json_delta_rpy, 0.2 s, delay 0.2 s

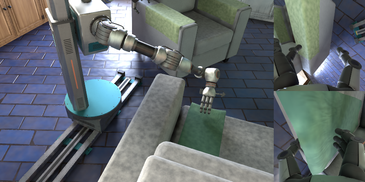R 546 -635 435, -46 -53 -71, -60 -40 69, 90, tips 0 -60 145, 23 51 147, 0 48 147, -23 49 147. L 578 301 754, 57 2 -82, -82 -1 -57, 100, tips 0 60 145, 23 -102 129, 0 -58 147, -23 -102 129. Base. Camera -278 -1344 1476, 33 67 -66, 90 -44 0

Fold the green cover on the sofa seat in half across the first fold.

{"right": {"position": {"x": 1.6, "y": 1.3, "z": 1.9}, "grip": 0.66, "index": {"index_x": 0.0, "index_y": -3.6, "index_z": 0.0}, "middle": {"middle_x": 0.0, "middle_y": -2.8, "middle_z": 0.0}, "ring": {"ring_x": 0.0, "ring_y": -2.8, "ring_z": 0.0}}}
